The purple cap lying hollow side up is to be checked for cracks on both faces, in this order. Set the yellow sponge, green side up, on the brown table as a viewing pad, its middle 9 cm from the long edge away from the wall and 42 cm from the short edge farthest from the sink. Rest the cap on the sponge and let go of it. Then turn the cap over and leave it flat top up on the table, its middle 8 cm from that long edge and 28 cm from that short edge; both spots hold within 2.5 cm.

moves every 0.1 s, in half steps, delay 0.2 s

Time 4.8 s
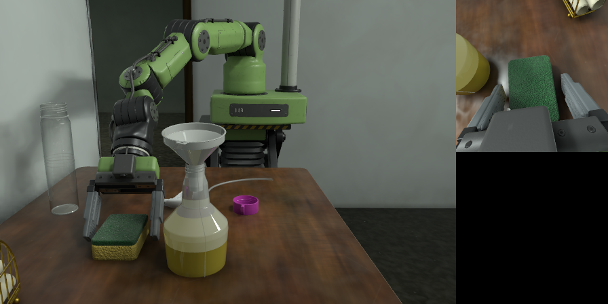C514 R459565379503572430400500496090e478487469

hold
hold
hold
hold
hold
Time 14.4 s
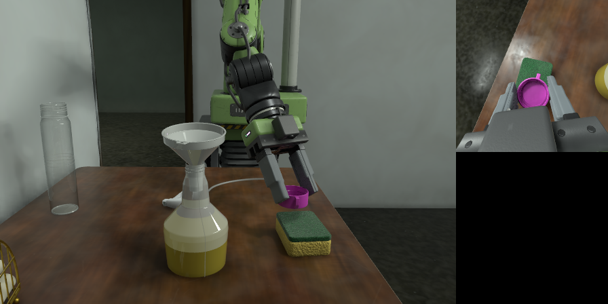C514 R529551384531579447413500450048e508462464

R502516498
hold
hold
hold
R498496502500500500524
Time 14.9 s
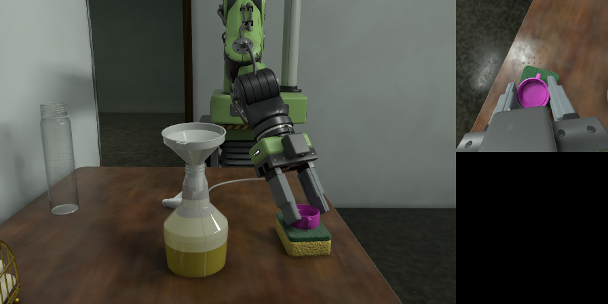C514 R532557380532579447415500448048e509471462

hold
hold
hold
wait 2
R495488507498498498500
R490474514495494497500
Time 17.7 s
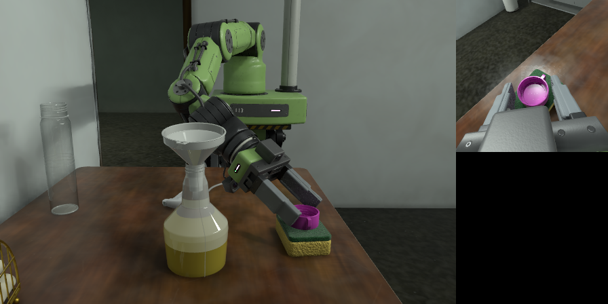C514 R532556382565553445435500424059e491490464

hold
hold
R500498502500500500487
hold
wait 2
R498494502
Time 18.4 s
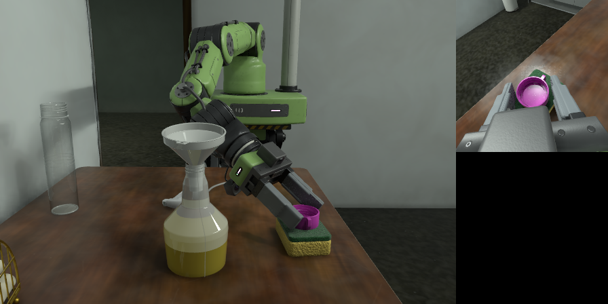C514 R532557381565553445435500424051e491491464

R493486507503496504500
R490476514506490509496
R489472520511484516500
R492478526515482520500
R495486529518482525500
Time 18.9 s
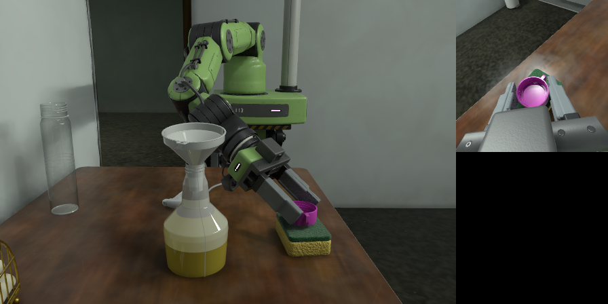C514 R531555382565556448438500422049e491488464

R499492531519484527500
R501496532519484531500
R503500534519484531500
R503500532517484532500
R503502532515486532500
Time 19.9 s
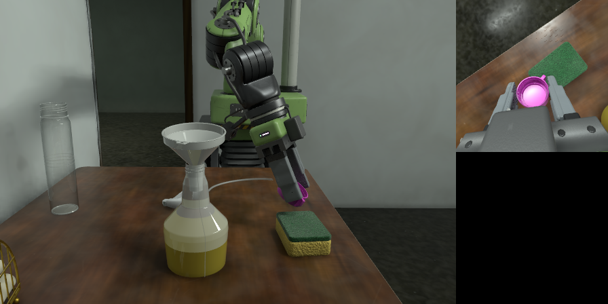C514 R531553397535593486462500408049e507473462

R505508532512486535500
R503508532510486535500
R503508532510486535500
R503508532510486535500
R503510530508486535500
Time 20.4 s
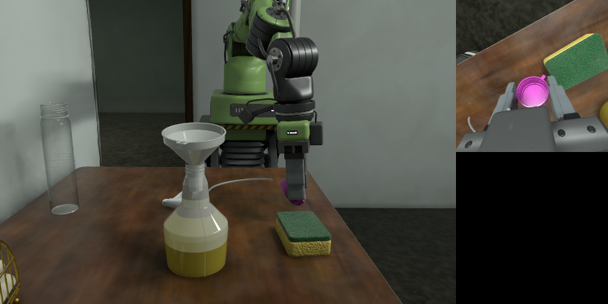C514 R532556404506600498474500403049e522471462

R505510530506486536500
R504510528506486536500
R502510526505486534500
R500512524503488532500
R501512520501488528500
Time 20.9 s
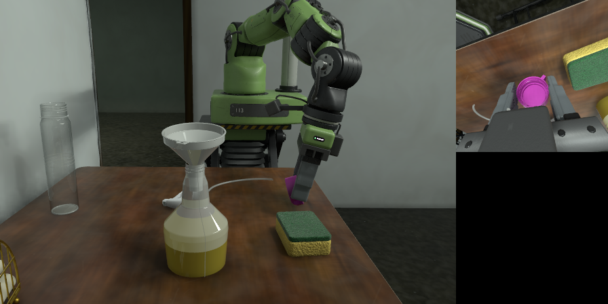C514 R533559411475597504486500401049e539473465

R501512518500490524500
R500514512501492520500
R499516508501494516500
R499516504500494512500
R499512504499496508500
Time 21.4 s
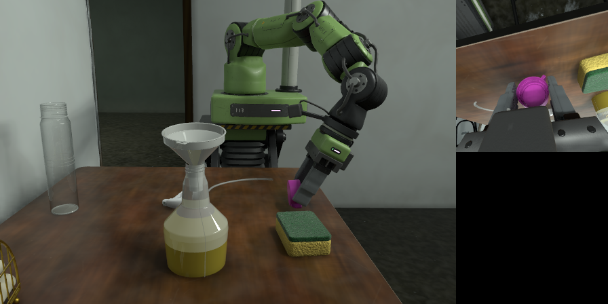C514 R534563416452588502496500400049e551480470

hold
hold
R498498500500500500500
hold
hold
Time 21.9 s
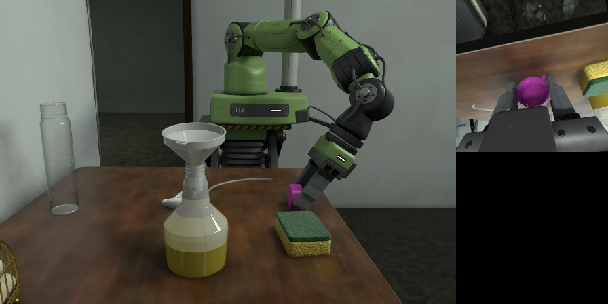C514 R534565416446584500499499400049e553484471

hold
R498498502500500498510
R498498502500500500506
R498498502500500500500
hold
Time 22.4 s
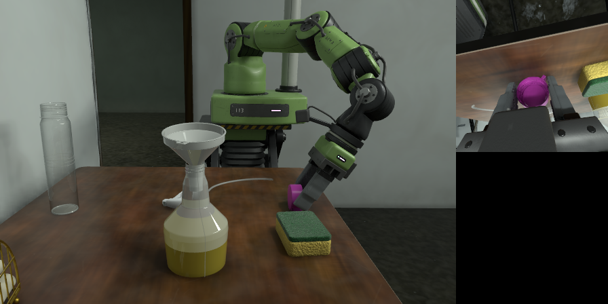C514 R534565416446584500499499400049e553484471

hold
R496498503500500490500
R497502505500500478500
R494500503501500469500
R496496503501500465500
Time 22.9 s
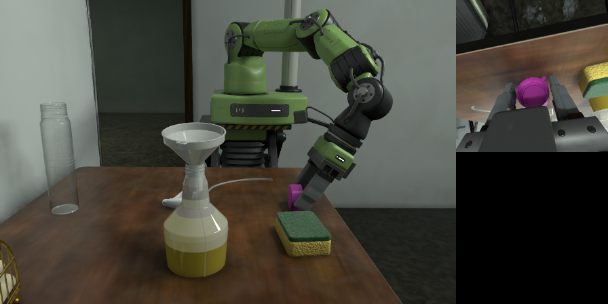C514 R534565416450586500499500400055e553484470

R496492501500500462500
R498492502500500462500
R496494503500500462500
R496496503500500462500
R496496501498500462500
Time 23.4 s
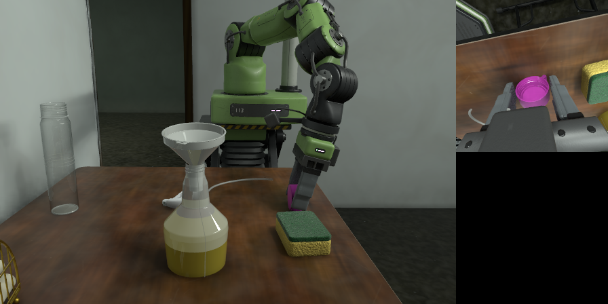C514 R534565416479598501499501400055e545472468

R496496503498500462500
R496496503500500462500
R496496503500500464500
R496498501500500464500
R498498502500500462500
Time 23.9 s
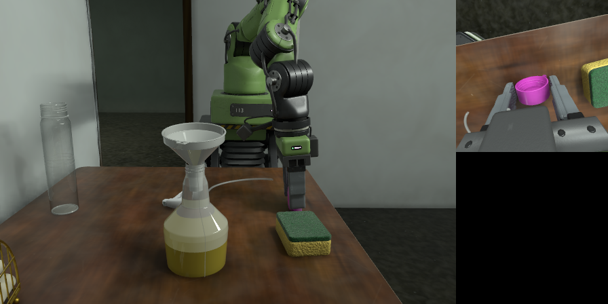C514 R533565416512599500499500400055e531467464

R496500503500500462500
R496500503498500464500
R496500503499500470500
R496498503500500478500
R498498502500500486500
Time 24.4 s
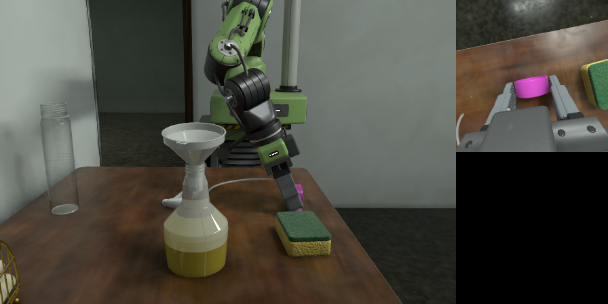C514 R533565416543590500499500400055e512472461

hold
hold
R498498502500500500491
R498498502
hold
hold
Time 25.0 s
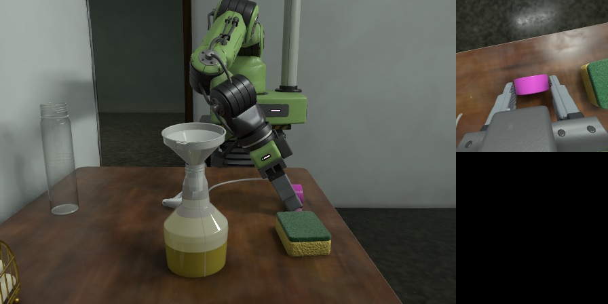C514 R532565416550586500499500400055e504477461

hold
hold
R498488502499498508496
R498480502499498518500
R500480502501496528500
R498484502499494535500
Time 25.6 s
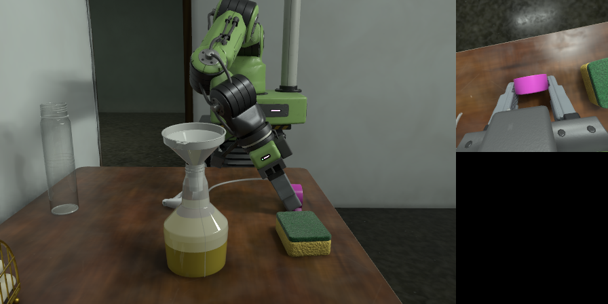C514 R532565416549587500499500400049e505475461

R498488500500494536500
R496490501498494539500
R496494503498494541500
R496494503498492541500
R498496502498494539500
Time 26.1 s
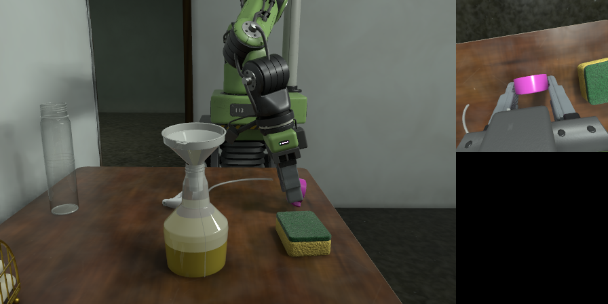C514 R532561416522598501504500400049e522466463

R496496501496494539500
R496498501496494539500
R496498503496492539500
R498498502496492539500
R498498502494494539500
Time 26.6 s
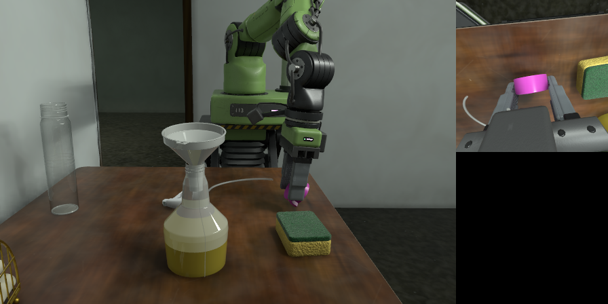C514 R531561416487599499510500400049e541466467

R498498500494494539500
R496500501494494537500
R496500501494494537500
R496500503492494538500
R496500503492492540500
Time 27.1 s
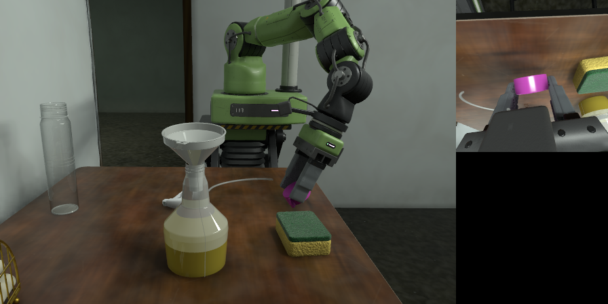C514 R531561416454589493516500401049e557474473

R496502503492492540500
R496504501492494538500
R496506501491494534500
R498508500493494530500
R498510502494496525500
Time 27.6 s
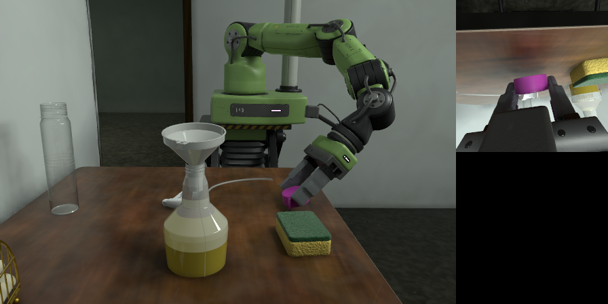C514 R530562415428567484521500402049e566489480

R498510502495498519500
R496508501498498512500
R496504501499498506500
hold
hold
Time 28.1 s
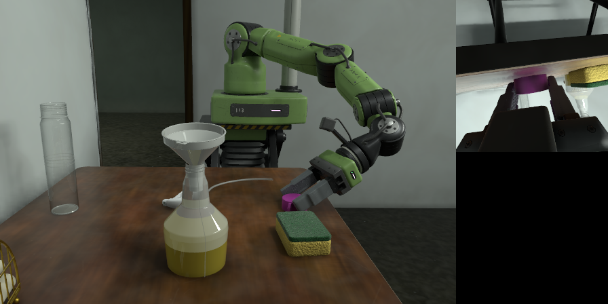C514 R530565415416551479525500403049e566502482

R498498502500500500500
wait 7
R498496502500500500525
hold
hold
hold
hold
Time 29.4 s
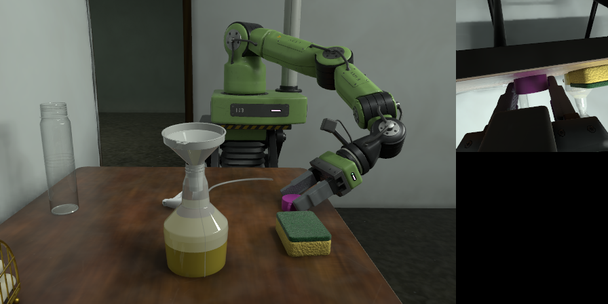C514 R530565415416550478525500403049e566502482

hold
hold
R503486506500500498500
R513468508501500496500
R520446513503500491500
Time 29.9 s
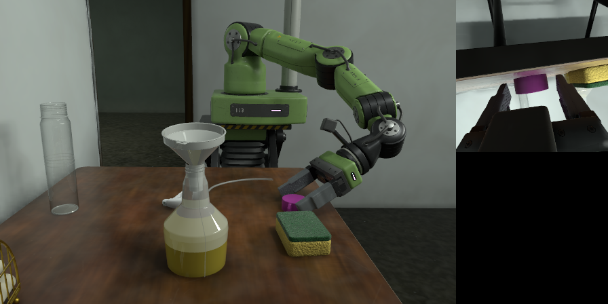C514 R530564415416550478525500403074e566502482

R521428519504500487505
R516422524503500483500
R514424524505500479506
R510436523505502481500
R507446517505502483500
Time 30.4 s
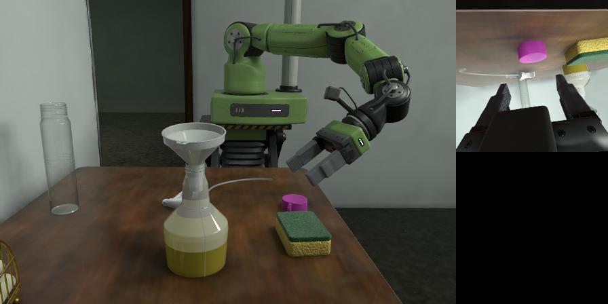C514 R535550419422559479525500403080e574487487

R502466512502500489500
R501482506
hold
hold
hold
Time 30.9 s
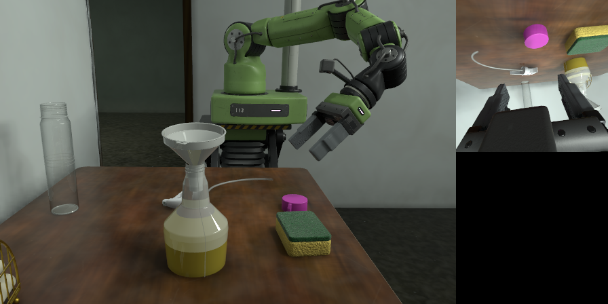C514 R537540422428567481525500403080e576473491

R496498503
hold
hold
hold
hold
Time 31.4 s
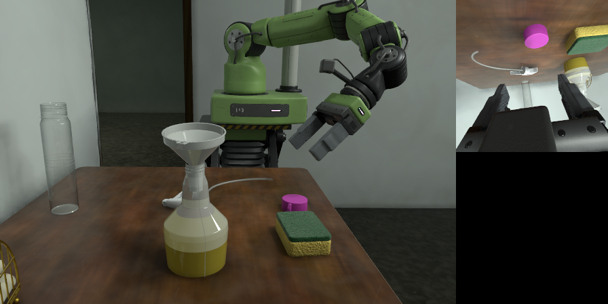C514 R537540422428567481525500403080e576473491

hold
hold
hold
hold
hold
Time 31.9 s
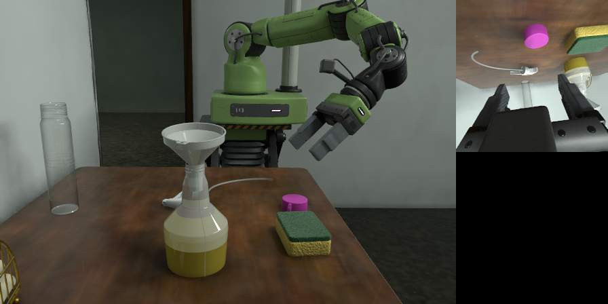C514 R537540422428567481525500403080e576473491

done
